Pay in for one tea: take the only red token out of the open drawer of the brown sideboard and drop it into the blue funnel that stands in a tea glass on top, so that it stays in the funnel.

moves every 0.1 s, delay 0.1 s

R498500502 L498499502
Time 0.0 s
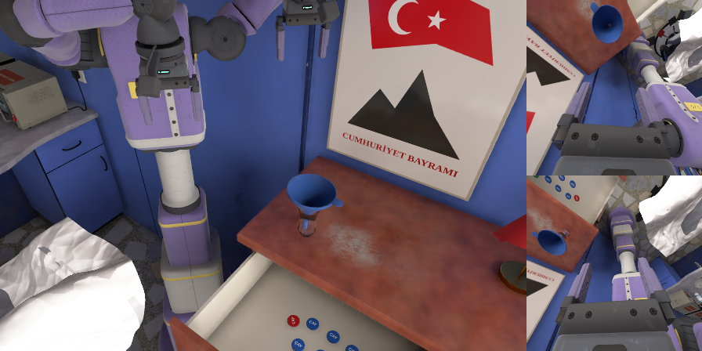C539 R461579388500600500401500484068e407541403 L516566423500600500401500485068e519531478

L499500502500499500500
L502501501499496502500
R498499501 L506503501497492505500
L511506502496486508500
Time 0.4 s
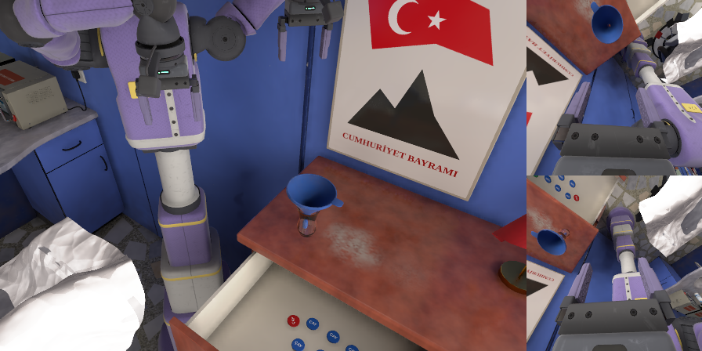C539 R461579388500600500401500484068e407541403 L517566423499600500402499482068e519531479

L516510502496481511500e514520503
L519515500496477514500e518526502
L520521498498473517500e519531501
L518529496500470520500e519536498
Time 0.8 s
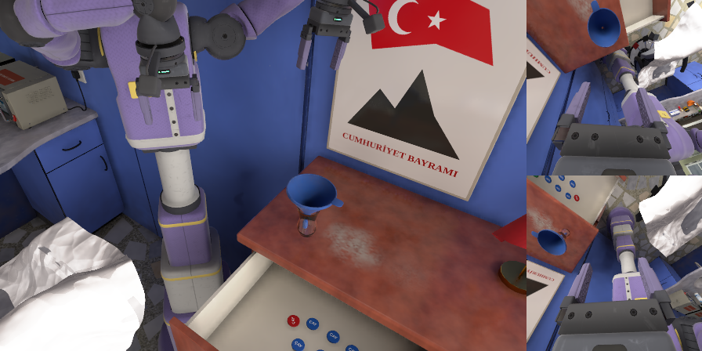C539 R461579388500600500401500484068e408541403 L524571423483598491412480457068e525540481

L515537492503469522500e518542494
L508544486508470524500e517545485
L500550480513472525500e515547476
L490553473517475523500e510547468
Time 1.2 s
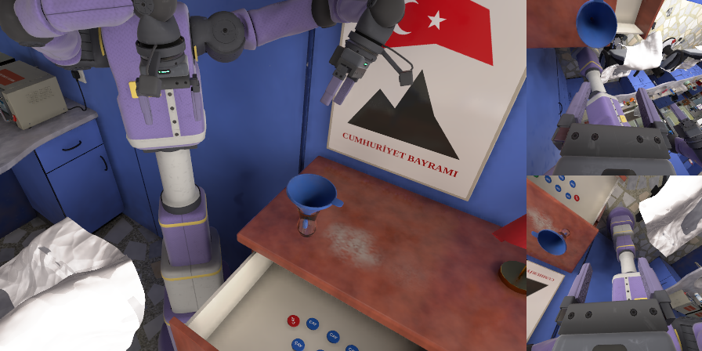C539 R461579388500600500401500484068e407541403 L532590417453586482458460419068e533558479

L478553467522478520500e505546459
L467551464526482516500e498540452
L459545462528486509500e491529446
L454538462529489502500e485518440
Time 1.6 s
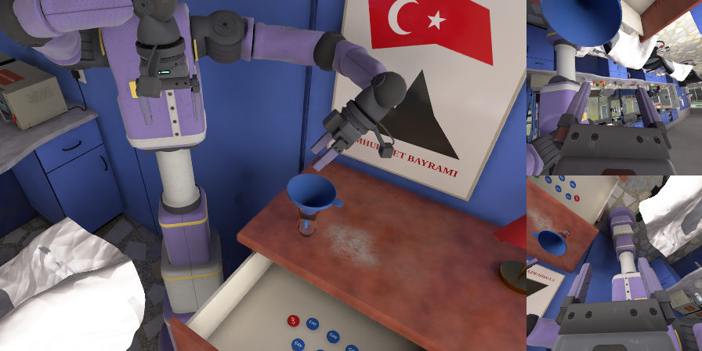C539 R461579388500600500401500485068e407541403 L524610404435575491492481402068e535576462

L454531465528491494500e479508439
L459522468525492486500e473500441
L465513470522492479500e467491444
L473506472517491473500e465483451
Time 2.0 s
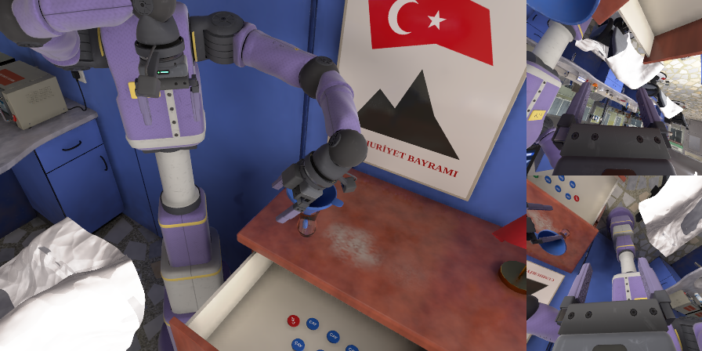C539 R461579388500600500401500484068e407541403 L503626386443580517510527404068e527581437

L483498473511490469500e463479458
L491491474505490468500e462477465
Re503502499 L497486477501490470500e463478472
L501484480498491472500e464481478
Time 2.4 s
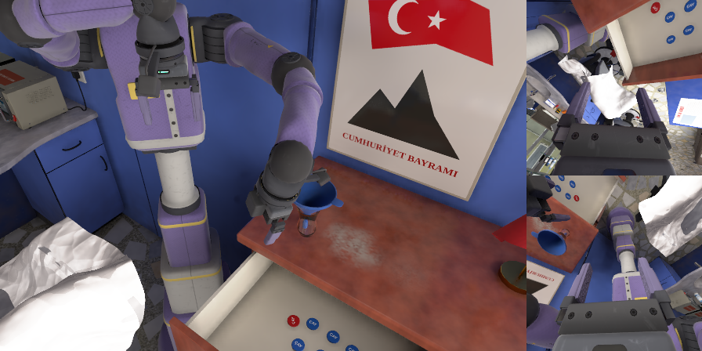C539 R461579388500600500401500484068e407541404 L497625374476594525534532412068e512572419

L503483483496494474500e467486483
L503483486495496478500e472491488
L502485490495497483500e476493490
L502488494496497488500e481496493
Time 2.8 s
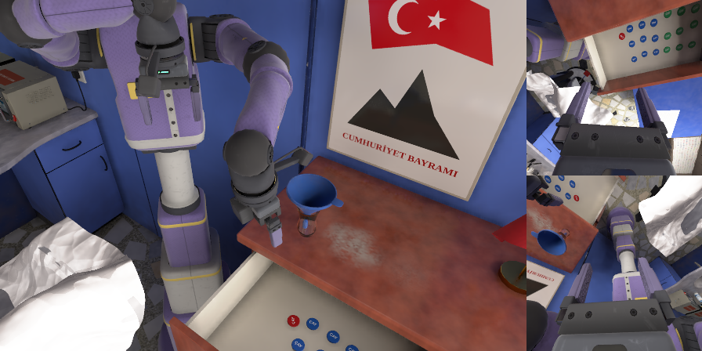C539 R461579388500600500401500484068e408541404 L499617364515597519553508416068e499564412

L500492497497498493500e486499496
L499496501498500497500
hold
L498500504500500500500
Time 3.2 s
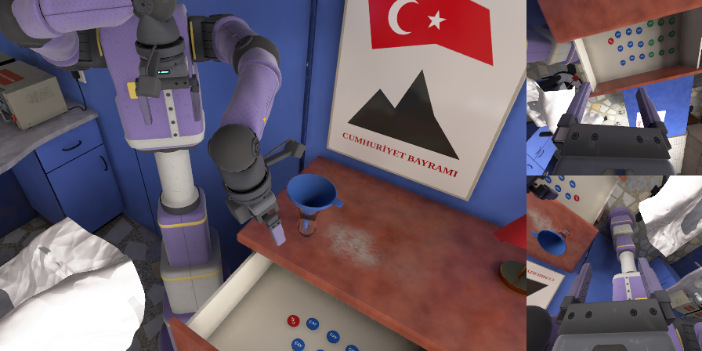C539 R461579388500600500401500484068e408541403 L500615362523596515555500417068e495561411

L498500504
hold
hold
R498500502
R498504502e502509498 L498503504e497512498
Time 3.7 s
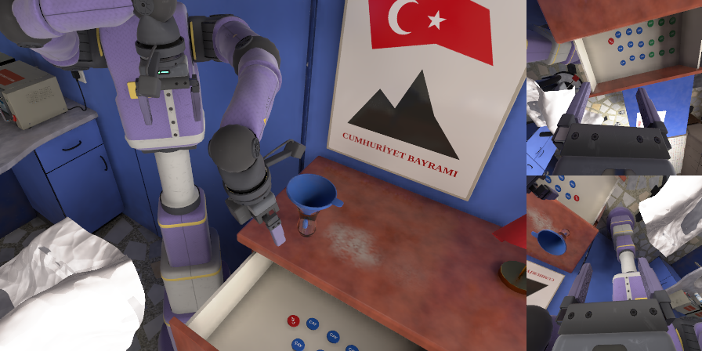C539 R461579388500600500401500484068e408541403 L500615362523596516556500417068e495561411

R498510502e502518497 L499509504e499522498
R498515502e503525496 L499515504e499528498
R498520502e502528496 L498520504e498531498
R498525501e502530496 L498524504e498534498
